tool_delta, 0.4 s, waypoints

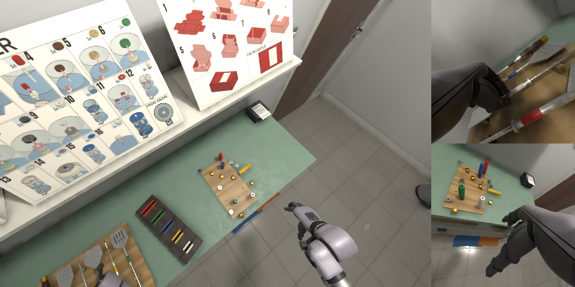R 331 779 9, 2 98 -20, -14 21 97, 96, tips 15 -12 123, 26 105 124, 5 106 125, -16 106 122, -40 102 103. L -552 955 -296, -27 94 -21, 75 34 57, 5, tips 15 -37 124, 21 -56 126, 5 -57 125, -11 -40 62, -27 -38 57. Base. Camera 992, 0 90 44, 100 0 0

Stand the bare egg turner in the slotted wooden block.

R500500500 L500493468497498502495t502484494i499510496m500507497r500499496l500499497 B500500500
